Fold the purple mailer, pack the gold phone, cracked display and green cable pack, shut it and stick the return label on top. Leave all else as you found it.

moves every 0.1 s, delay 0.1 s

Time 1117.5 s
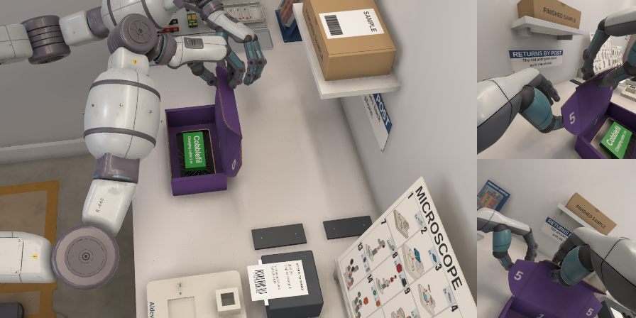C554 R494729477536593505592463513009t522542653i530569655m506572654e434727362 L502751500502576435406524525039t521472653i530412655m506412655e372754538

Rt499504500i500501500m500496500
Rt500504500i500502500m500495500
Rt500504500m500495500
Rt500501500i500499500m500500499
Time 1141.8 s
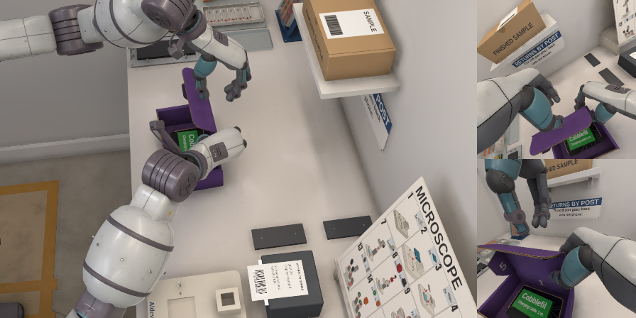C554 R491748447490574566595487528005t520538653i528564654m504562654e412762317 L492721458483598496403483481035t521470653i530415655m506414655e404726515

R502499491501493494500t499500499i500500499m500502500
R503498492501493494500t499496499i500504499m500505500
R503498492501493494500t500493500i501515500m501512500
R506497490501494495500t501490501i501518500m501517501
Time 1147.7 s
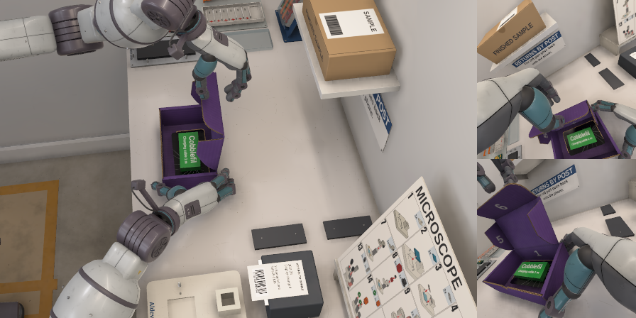C554 R476773437488556582599500515119t521468642i530632651m505634651e387782303 L493721458483598496403483481035t521470653i530415655m506414655e404726515

Rt501512504i500490503m500494502
Ri499487505m500496502 L501501499
R500500500t500507502 L503504495500501500500e501493502
Ri499487504 L506507490500502500500e500488505
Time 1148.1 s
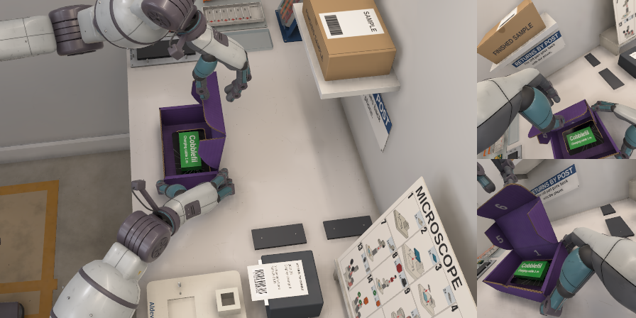C554 R476773437488556582599500515119t521479646i530632652m506627653e387782303 L493721458483598496403483481035t521470653i530415655m506414655e404726515

Rt499506501 L507509489500503500500e500486506
Rt499507502i500485504m500499500 L505509489500503500500e500488505
L494509492e496495509
L482508495e492498514
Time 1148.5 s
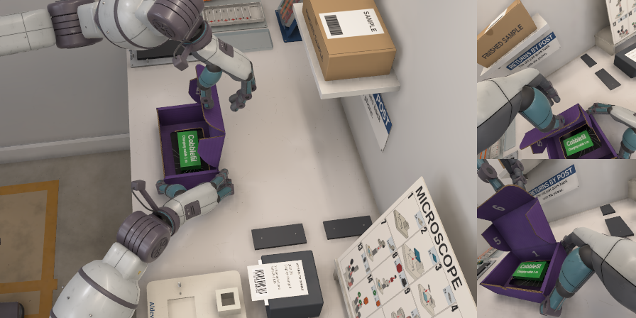C554 R476773437488556582599500515119t522479646i529631653m506626654e387782303 L495724454483598497403482484035t521470653i530415655m506414655e404721517

Ri500486504 L476508497e489499518
L476507497500500499500e489500517
L476508496500500498500e489506514
Rt499506501i500486504 L476508496500500497500e488510513
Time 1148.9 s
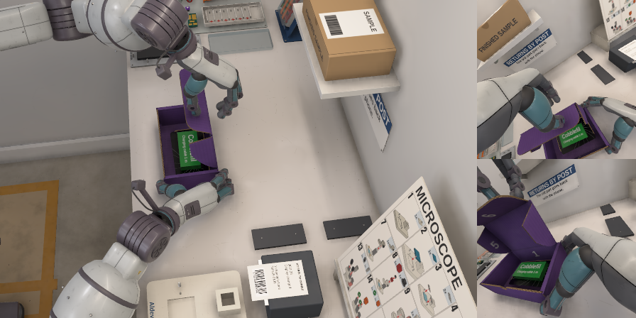C554 R476773437488556582599500515119t521478647i530631652m506626654e387782303 L487728452484599498403483485035t521470653i530415655m506414655e400720524

L478509497501500492500t501500500
L480508498502500486500
L481508498502500483500
L481509497502500482500t500501500
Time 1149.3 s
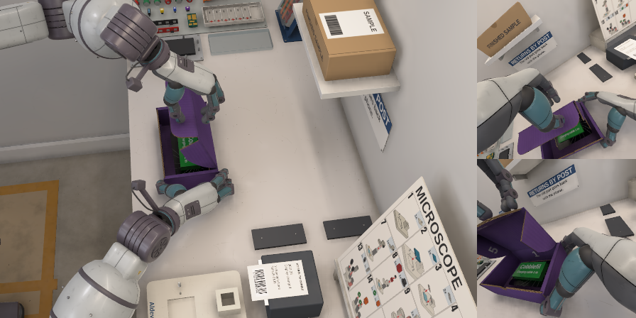C554 R476773437488556582599500515119t521478646i530631653m506626654e387782303 L478731450496600499401496484035t522469653i530415655m506414655e394725530

Rt498505501i500486504 L481511497503500482500
L481513497503500482500
L481516497503500483500e478516516
L481519497502500483500t499502501
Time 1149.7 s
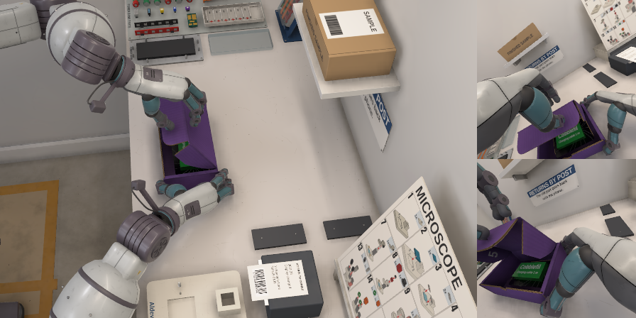C554 R476773437488556582599500515119t521477646i530630653m506626654e387782303 L471735449523597504404523485034t522469653i530415655m506414655e385733538

L483520497502500483500e476528510
L485521498502500483500e475531507
R500500500500499500500 L488522498503500483500e476527507
L491521499503500484500t499501500e478521506
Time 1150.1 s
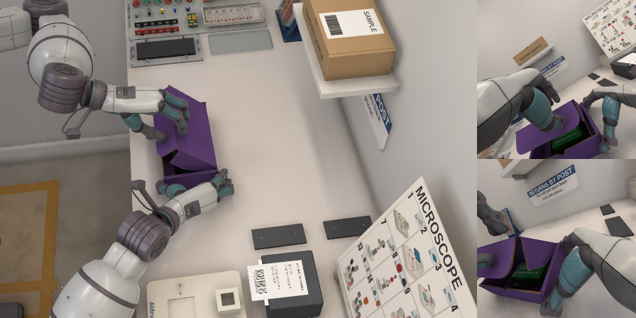C554 R476773437488556582599500514119t521477646i530630653m506626654e387782303 L464742448546588507413547486035t522470654i530415655m506414655e375743542

L497519500502500488500
L503515501501500493500
L510511501500500501500
L513508502499500507500
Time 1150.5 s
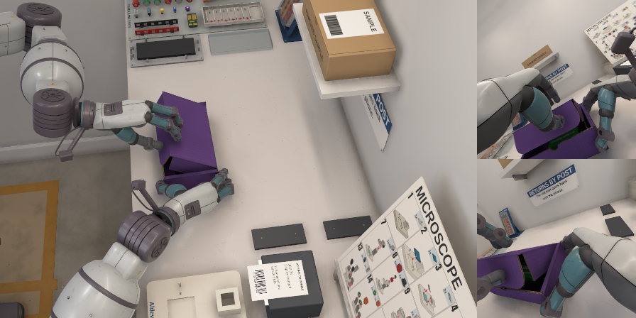C554 R476773437488556582599500515119t521477646i530630653m506626654e387782303 L462749448561579509422562488036t521471654i530415655m506414655e368750544

L511504502499500506500
Lt500498499
hold
Lt501497499
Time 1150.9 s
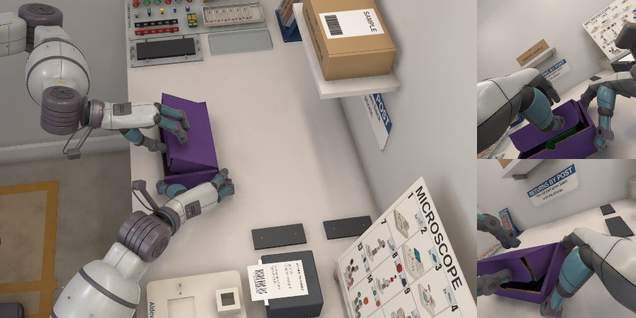C554 R476773437488556582599500515119t521478646i530630653m506626654e388782304 L465751448555583508418556487037t520472654i530415655m506414655e369749543

hold
L502502501t501498500
L499505504501498498500
L495508506501496497500
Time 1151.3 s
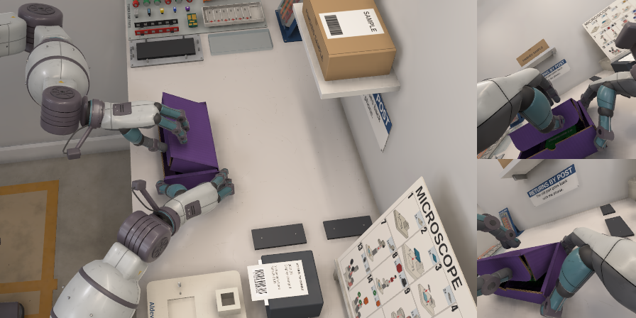C554 R476773437488556582599500515119t520478646i530630653m506626654e388782303 L465751448555583508418556487036t521470653i530415655m506414655e369749543

L493511505501496493500e490508502
Rt500505501 L494512503502498490500t499499501
L494514501503499488500
L494514500503499488500
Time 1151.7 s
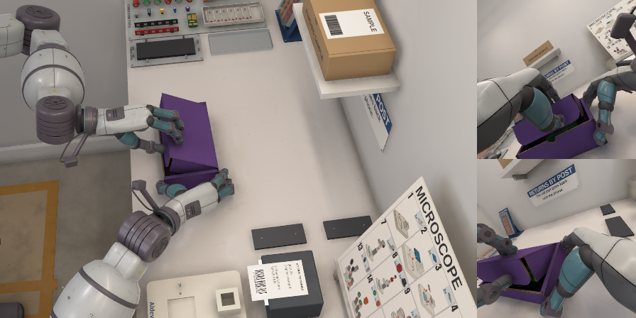C554 R476773437488556582599500515119t521477646i530630653m506626654e387782303 L462754450562577511424563485034t523469653i530415655m506414655e365752544

L497509500502500492500t498501500
hold
hold
hold
